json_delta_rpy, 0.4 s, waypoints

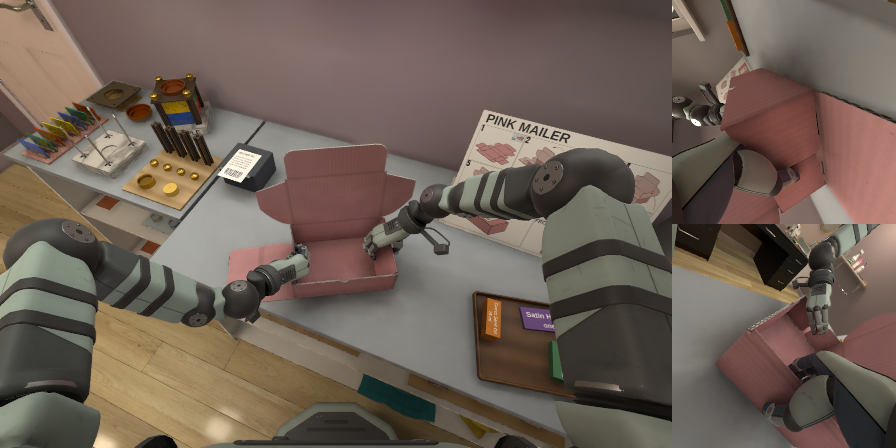R 514 -117 39, 0 -4 -100, -8 100 -4, 30, tips 13 22 104, 18 64 106, 3 64 105, -10 64 102. L 506 98 46, 84 8 -53, -10 99 -2, 0, tips 12 -34 104, 17 -43 106, 1 -43 105, -11 -43 103. Base. Head 0 54. Camera 128 0 710, 58 0 -81, 0 -100 0

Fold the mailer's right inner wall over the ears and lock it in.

{"right": {"position": {"x": -2.0, "y": -8.9, "z": 1.0}, "rotation": {"roll": -0.5, "pitch": 0.1, "yaw": -0.5}, "grip": 0.13, "thumb": {"thumb_x": 1.1, "thumb_y": 9.9, "thumb_z": -2.1}, "index": {"index_x": -0.1, "index_y": -11.0, "index_z": -1.9}, "middle": {"middle_x": 0.0, "middle_y": -6.0, "middle_z": -1.0}, "ring": {"ring_x": 0.0, "ring_y": -1.8, "ring_z": 0.0}}, "left": {"position": {"x": -0.9, "y": 0.4, "z": -4.9}, "rotation": {"roll": -0.2, "pitch": -1.6, "yaw": 0.1}, "thumb": {"thumb_x": 5.4, "thumb_y": -31.4, "thumb_z": -17.8}, "index": {"index_x": -1.1, "index_y": 21.0, "index_z": -11.0}, "middle": {"middle_x": 2.5, "middle_y": 8.5, "middle_z": -4.8}, "ring": {"ring_x": 0.9, "ring_y": 4.6, "ring_z": -2.1}}}
